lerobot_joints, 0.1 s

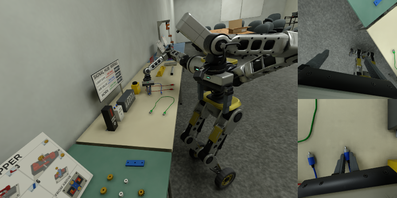R joints 44 102 -66 107 112 -57 -67, 323 -444 15, 15 30 -94, 90 -43 0, 14. L joints -12 126 29 96 126 -99 22, 374 369 306, 0 0 -100, 0 -100 0, 110. Torso joints 353. Base. Camera 737 717 599, -29 -84 -46, -91 39 -14
{"right_j1.pos": 43.7, "right_j2.pos": 101.9, "right_j3.pos": -65.9, "right_j4.pos": 106.9, "right_j5.pos": 112.0, "right_j6.pos": -57.4, "right_j7.pos": -67.0, "right_grip.pos": 13, "left_j1.pos": -12.1, "left_j2.pos": 125.5, "left_j3.pos": 29.3, "left_j4.pos": 95.8, "left_j5.pos": 126.3, "left_j6.pos": -98.5, "left_j7.pos": 21.8, "left_grip.pos": 100, "t1.pos": 353.4, "forward.pos": 0.0, "left.pos": 0.0, "turn_left.pos": 0.0}

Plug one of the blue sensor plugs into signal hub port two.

{"right_j1.pos": 43.7, "right_j2.pos": 101.9, "right_j3.pos": -65.9, "right_j4.pos": 106.9, "right_j5.pos": 112.0, "right_j6.pos": -57.4, "right_j7.pos": -67.1, "right_grip.pos": 0, "left_j1.pos": -12.1, "left_j2.pos": 125.5, "left_j3.pos": 29.3, "left_j4.pos": 95.8, "left_j5.pos": 126.3, "left_j6.pos": -98.5, "left_j7.pos": 21.8, "left_grip.pos": 100, "t1.pos": 353.4, "forward.pos": 0.0, "left.pos": 0.0, "turn_left.pos": 0.0}
